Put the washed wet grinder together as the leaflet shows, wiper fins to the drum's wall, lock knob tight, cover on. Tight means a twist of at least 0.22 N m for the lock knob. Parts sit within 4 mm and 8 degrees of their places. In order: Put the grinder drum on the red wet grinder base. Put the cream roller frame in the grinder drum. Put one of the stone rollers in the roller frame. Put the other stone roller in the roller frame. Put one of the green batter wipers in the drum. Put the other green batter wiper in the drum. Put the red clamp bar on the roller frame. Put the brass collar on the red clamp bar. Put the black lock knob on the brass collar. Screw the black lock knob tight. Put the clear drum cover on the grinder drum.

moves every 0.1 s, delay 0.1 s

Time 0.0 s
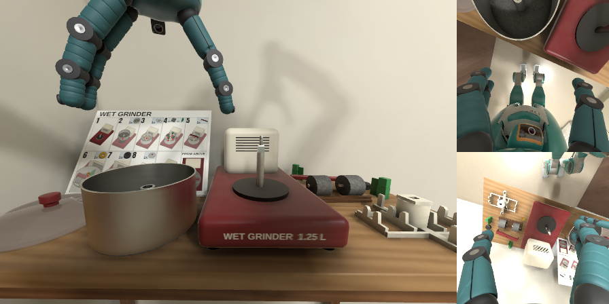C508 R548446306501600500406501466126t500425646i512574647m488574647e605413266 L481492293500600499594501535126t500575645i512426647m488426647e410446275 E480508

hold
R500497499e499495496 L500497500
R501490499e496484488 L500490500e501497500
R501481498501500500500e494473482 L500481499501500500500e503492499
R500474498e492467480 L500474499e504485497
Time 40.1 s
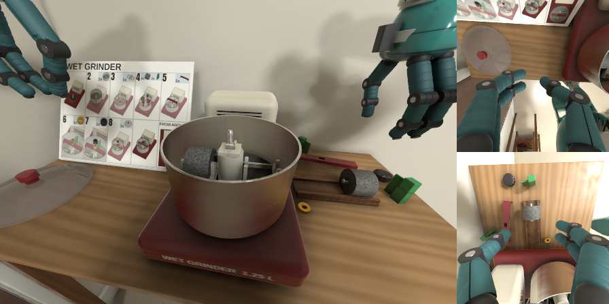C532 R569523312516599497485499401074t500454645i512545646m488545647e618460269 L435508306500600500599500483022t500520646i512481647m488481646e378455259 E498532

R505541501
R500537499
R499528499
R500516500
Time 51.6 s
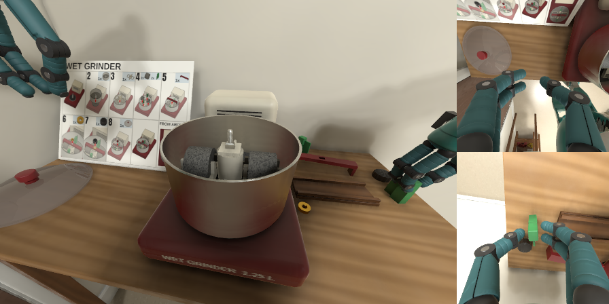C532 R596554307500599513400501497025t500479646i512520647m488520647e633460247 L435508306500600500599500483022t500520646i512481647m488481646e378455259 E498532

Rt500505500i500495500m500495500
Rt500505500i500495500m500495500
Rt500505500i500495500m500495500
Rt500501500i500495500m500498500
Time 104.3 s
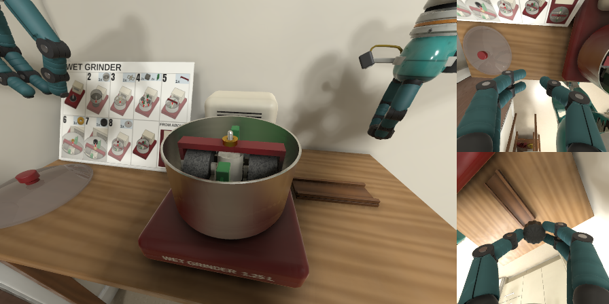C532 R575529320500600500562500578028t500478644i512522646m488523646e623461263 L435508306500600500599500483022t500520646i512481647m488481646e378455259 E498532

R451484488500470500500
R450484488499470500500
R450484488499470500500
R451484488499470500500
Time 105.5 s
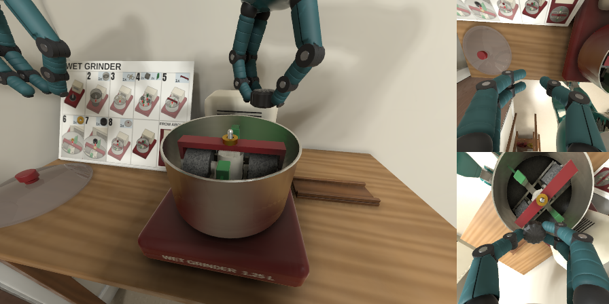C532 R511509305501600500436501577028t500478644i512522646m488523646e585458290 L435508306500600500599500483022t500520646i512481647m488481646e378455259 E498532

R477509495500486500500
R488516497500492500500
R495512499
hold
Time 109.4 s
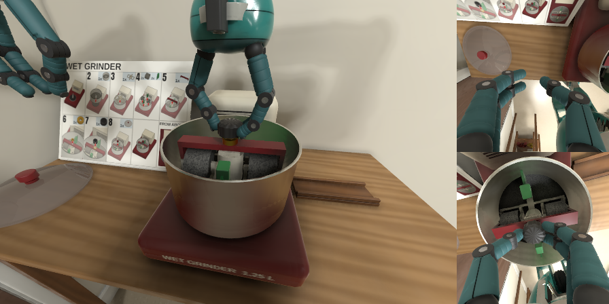C532 R501520303501600501586499450028t500477645i512522646m488522646e574463294 L435508306500600500599500483022t500520646i512481647m488481646e378455259 E498532

R501502500500553500500
R501502499500553500500
R501502499500553500500
R501502499500553500500e501497499
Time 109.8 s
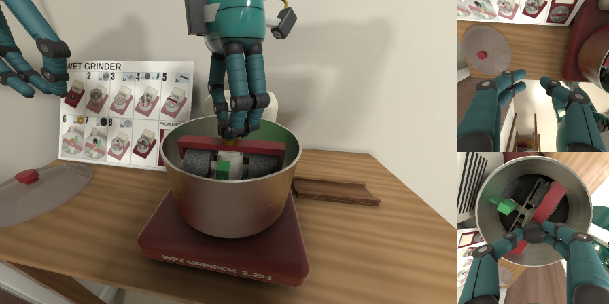C532 R501520303501600500534500406028t500477645i512522646m488522646e574463294 L435508306500600500599500483022t500520646i512481647m488481646e378455259 E498532

R501502499500553500500
R501502499500553500500
R501502499500553500500
R501502499500553500500
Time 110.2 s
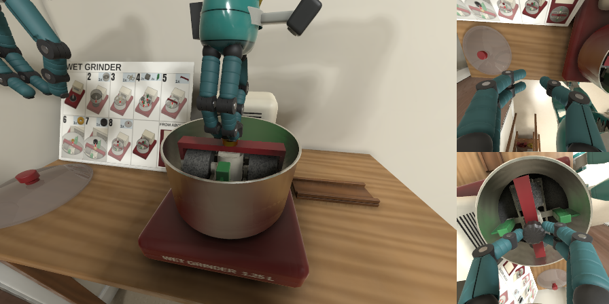C532 R501520303501600500448501414028t500477645i512522646m488522646e575462293 L435509306500600500599500483022t500520646i512481647m488481646e378455259 E498532

R501502499500551500500t500524490i500480493m500480493
R501502499499539500500t500509497i500493498m500493498
R500502499499525500500t500499500i500501500m500501500
R500502499500512500500t500498500i500502500m500502500
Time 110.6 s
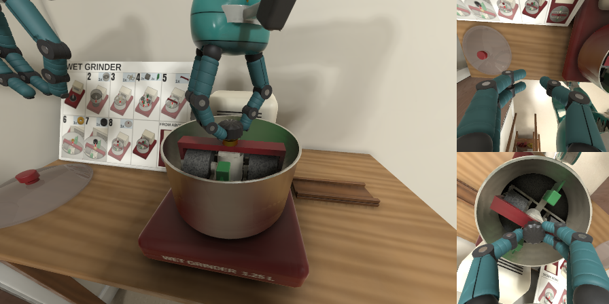C532 R502520303500600500409500459029t500477645i512522646m488522646e575462293 L435509306500600500599500483022t500520646i512481647m488481646e378455259 E498532

Rt500497500i500503500m500503500
R501501500t500497500i500504500m500504500
Rt500494500i500506500m500506500
hold
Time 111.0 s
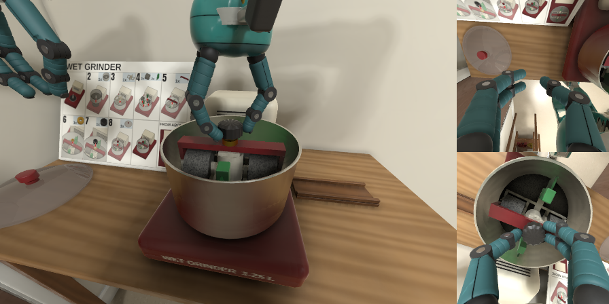C532 R502521303500600500405501469036t500473645i512525646m488526646e575462293 L435508306500600500599500483022t500520646i512481647m488481646e378455259 E498532

R499500500500496500500i500504500
R499500500500477500500
R500500501500458500500
R500500501500450500500
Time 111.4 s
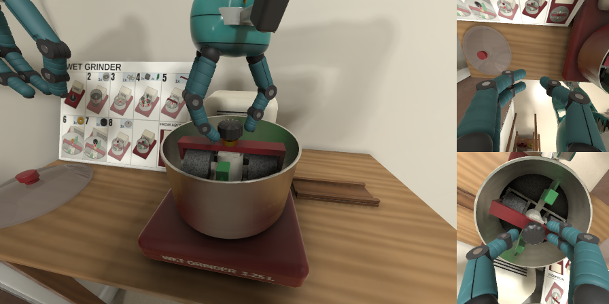C532 R502521303500600500411501455045t500468645i512530646m488531646e575462293 L435508306500600500599500483022t500520646i512481647m488481646e378455259 E498532

R499500501500448500500
R499500500500448500500t500500501
R500500500501449500500
R500500500501449500500
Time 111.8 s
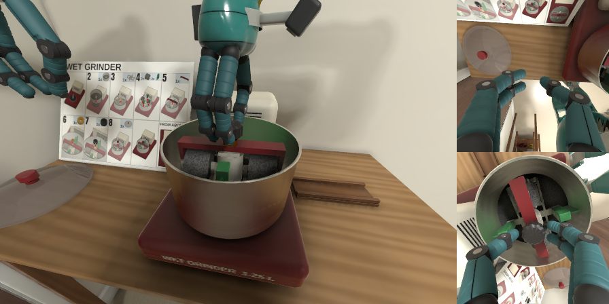C532 R501521303501600500476500403046t500468645i512531646m488531646e575463293 L435508306500600500599500483022t500520646i512481647m488481646e378455259 E498532

R499500500500448500500
R499500500500448500500
R499500500500449500500
R499500500500449500500
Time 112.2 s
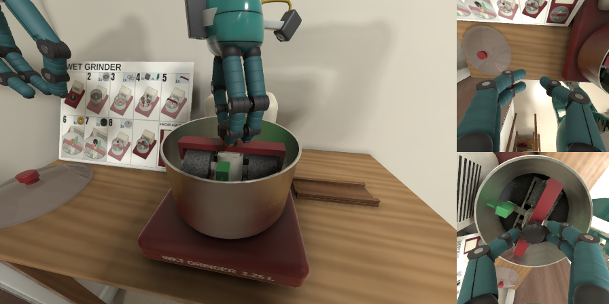C532 R501521303501600500543500410046t500468646i512531646m488531646e574464293 L435508306500600500599500483022t500520646i512481647m488481646e378455259 E498532

R500500499500448500500
R500500499501448500500
R500500499501449500500
R500500499500449500500
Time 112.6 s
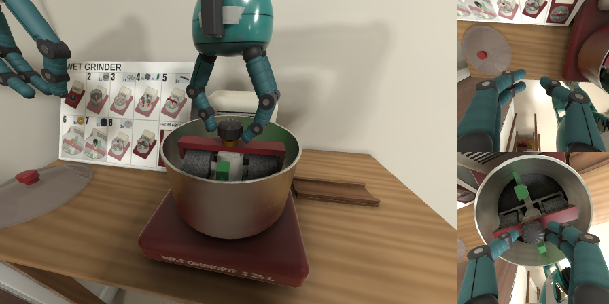C532 R501521303501600500594499466046t500468646i512531646m488531646e574464293 L435508306500600500599500483022t500520646i512481647m488481646e378455259 E498532

R500500500500448500500
R500501500500448500500
R500501499500448500500
R500500499500449500500
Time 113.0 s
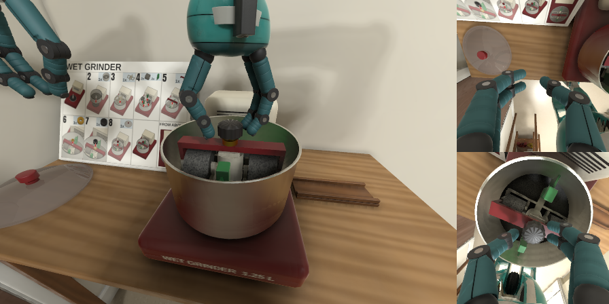C532 R501521303501600500591499542046t500468646i512531646m488531646e574464293 L435508306500600500599500483022t500520646i512481647m488481646e378455259 E498532

R501499500500449500500
R501500500500448500500
R501500500500448500500
R501500500500449500500
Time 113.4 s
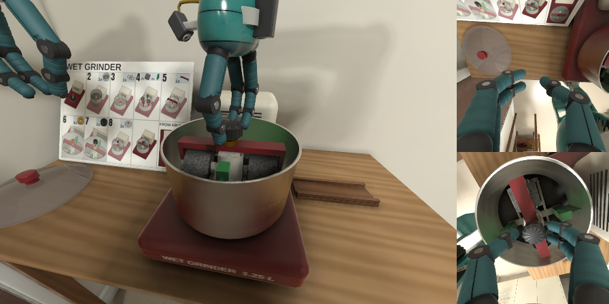C532 R501521302501600500535499594046t500468646i512531646m488531646e574465293 L435508306500600500599500483022t500520646i512481647m488481646e378455259 E498532

R501500500500449500500
R501501500500448500500
R500500500500448500500
R500500500500449500500
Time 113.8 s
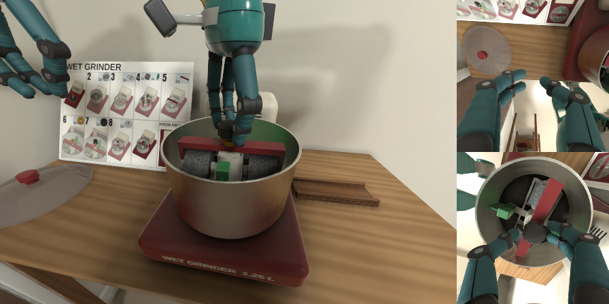C532 R502521302501600500460500591046t500468646i512531646m488531646e575465293 L435508306500600500599500483022t500520646i512481647m488481646e378455259 E498532

R500500500500452500500t500506500i500496501m500496501
R501500501500464500500t500513500i500489501m500489501
R501500501500477500500i500489500m500488500
R500500500500489500500t500506500i500493500m500493500
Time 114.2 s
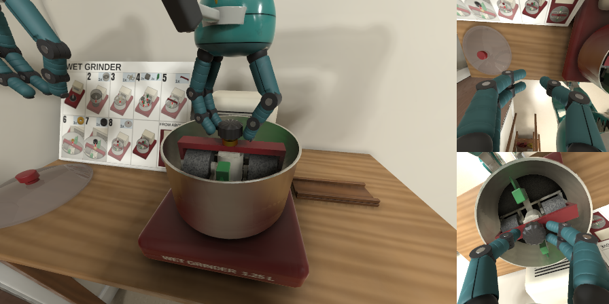C532 R502521302501600500411500546037t500474646i512527647m488527647e575465293 L435508306500600500599500483022t500520646i512481647m488481646e378455259 E498532

Rt500508497i500494498m500494498
Rt500521491i500484494m500484494
Rt500532483i500475490m500475490
R500500500500505500500t500534482i500473489m500473489
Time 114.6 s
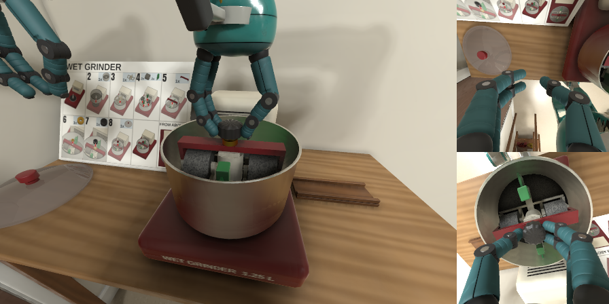C532 R502521303501600500407501537029t500477646i512523647m488524647e575465293 L435509306500600500599500483022t500520646i512481647m488481646e378455259 E498532

R500500500500524500500t500534482i500473489m500472489e500496500
R499500499500542500500m500472488
R499500500500550500500
R499500500500551500500
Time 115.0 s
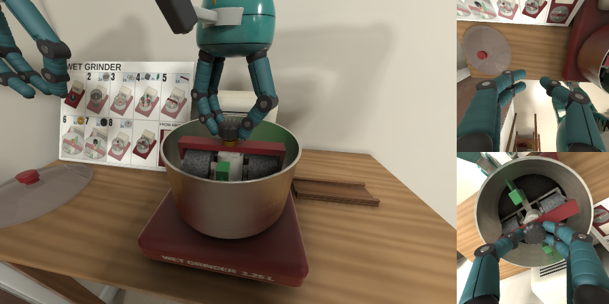C532 R502521302501600500425500566028t500479645i512523647m488523647e575464293 L435508306500600500599500483022t500520646i512481647m488481646e378455259 E498532

R499500500500552500500
R499500500499552500500
R500500500499552500500
R500500500500552500500
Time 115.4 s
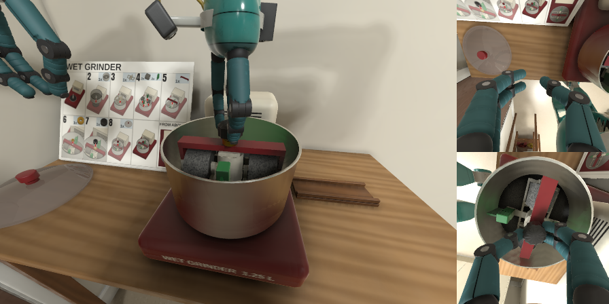C532 R501521302501600500492500600027t500479645i512523646m488523647e575465293 L435508306500600500599500483022t500520646i512481647m488481646e378455259 E498532

R500500500500552500500
R500500500499552500500e499496500
R500500500499552500500
R501500500500552500500
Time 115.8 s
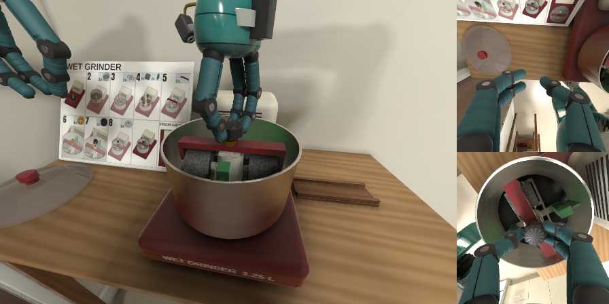C532 R501521302500600500565499576027t500479645i512523646m488523647e574464293 L435508306500600500599500483022t500520646i512481647m488481646e378455259 E498532

R501500500500551500500
R501500500499551500500
R501500500499552500500
R501500500499552500500
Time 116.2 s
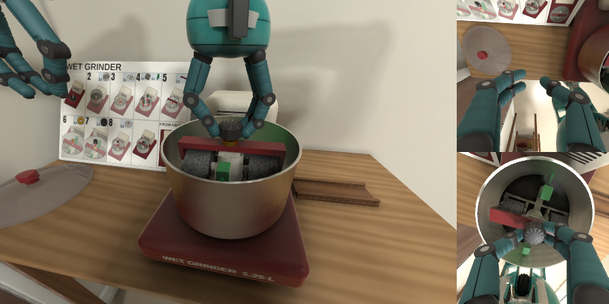C532 R501521303501600500600499509027t500479645i512523646m488523646e574464293 L435509306500600500599500483022t500520646i512481647m488481646e378455259 E498532

R501500499500552500500
R501500499500552500500
R501500499500551500500
R501500499499551500500e501496500
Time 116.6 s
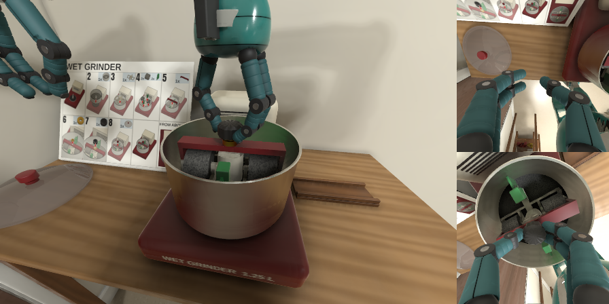C532 R501521303501600501577500436027t500479645i512523646m488523646e574464293 L435509306500600500599500483022t500520646i512481647m488481646e378455259 E498532

R501500499499552500500
R501500498500552500500
R501500498500552500500
R501500498500552500500
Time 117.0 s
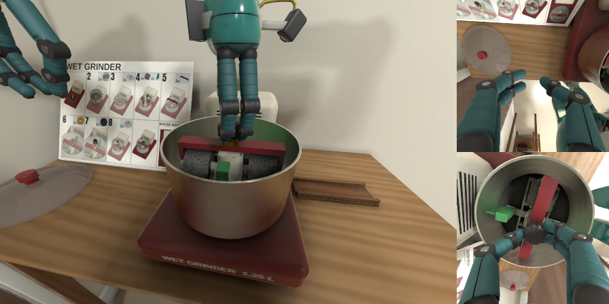C532 R501521303501600500510500400027t500478645i512523646m488523646e574463293 L435508306500600500599500483022t500520646i512481647m488481646e378455259 E498532

R500500498500551500500
R500500498500551500500
R500500498500552500500
R500500498500549500500t500525489i500481493m500480493
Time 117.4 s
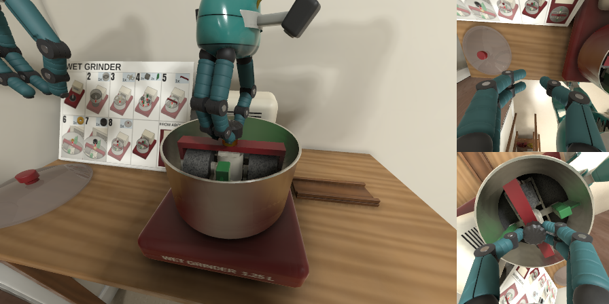C532 R502521303501600500437501422027t500479645i512523646m488523646e575463293 L435508306500600500599500483022t500520646i512481647m488481646e378455259 E498532

R500500498500536500500t500508498i500494499m500494499
R499500499500522500500t500499500i500501500m500501500
R500500499500511500500t500498500i500502500m500502500
Rt500498500i500503500m500503500
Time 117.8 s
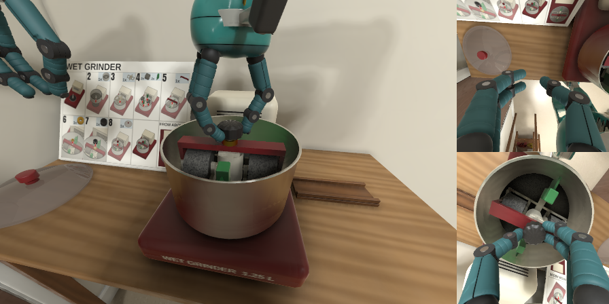C532 R502521303501600500406501467030t500477646i512523647m488524647e575463293 L435508306500600500599500483022t500520646i512481647m488481646e378455259 E498532

R500500500t500496500i500504500m500504500
Rt500492500i500507500m500507500
Ri500505500m500505500
R500500500500495500500t500496500
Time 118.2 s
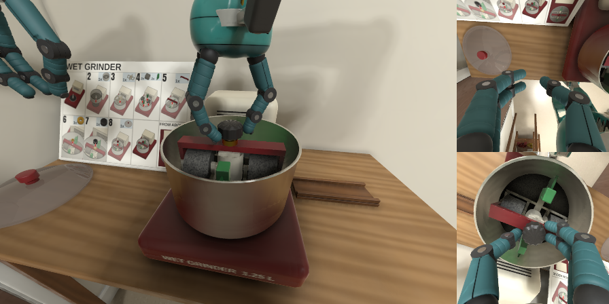C532 R502521303501600500405501470040t500472646i512528647m488528647e575463293 L435508306500600500599500483022t500520646i512481647m488481646e378455259 E498532

R500500500500476500500
R500500501500458500500
R499500501500450500500
R499500501500448500500
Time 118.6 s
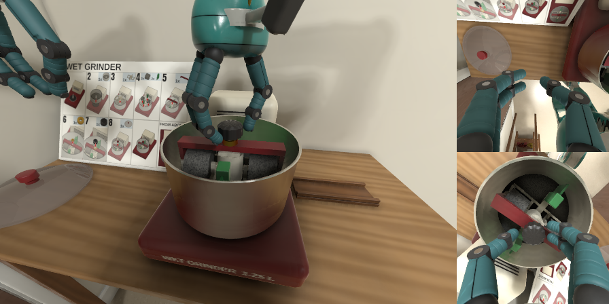C532 R502521303501600500420501440047t500468646i512531647m488531647e575463293 L435508306500600500599500483022t500520646i512481647m488481646e378455259 E498532

R500500500500448500500
R500500500500448500500
R499500500500448500500
R499500500500449500500
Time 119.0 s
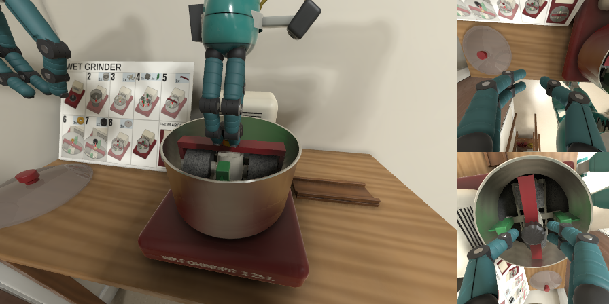C532 R501521303501600500486500401047t500468646i512531647m488531647e575464293 L435508306500600500599500483022t500520646i512481647m488481646e378455259 E498532

R499500500500449500500e500497500
R499500500500448500500
R500500500500448500500
R500500499500448500500
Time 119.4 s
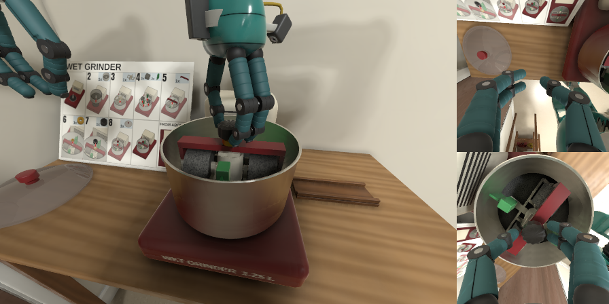C532 R501521303501600500559499419047t500468646i512531647m488531647e574463294 L435508306500600500599500483022t500520646i512481647m488481646e378455259 E498532

R500500499500448501500
R500500499500449501500
R500500500501449500500
R500500500501448500500
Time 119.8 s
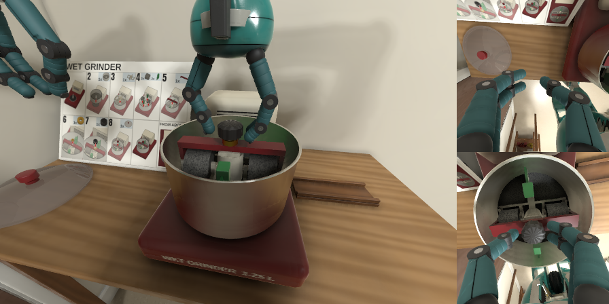C532 R501521303501600500599499484047t500468646i512531647m488531647e574464293 L435508306500600500599500483022t500520646i512481647m488481646e378455259 E498532

R500500499500448500500
R500500499500449500500
R500500499500448500500
R500500500500448500500
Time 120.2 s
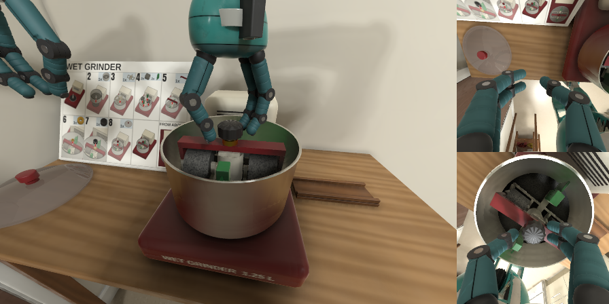C532 R501521302501600500581499558047t500468646i512531647m488531647e574464294 L435508306500600500599500483022t500520646i512481647m488481646e378455259 E498532

R500500500500448500500
R501500500500449500500
R501500500500449500500
R501500500500448500500
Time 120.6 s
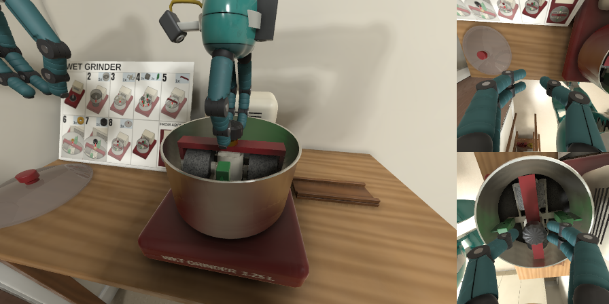C532 R501521302501600500517500599047t500468646i512531647m488531647e574464293 L435508306500600500599500483022t500520646i512481647m488481646e378455259 E498532

R501500500500448500500
R501500500500448500500
R501500501500448500500
R500500501500452500500t500506500i500495500m500494500
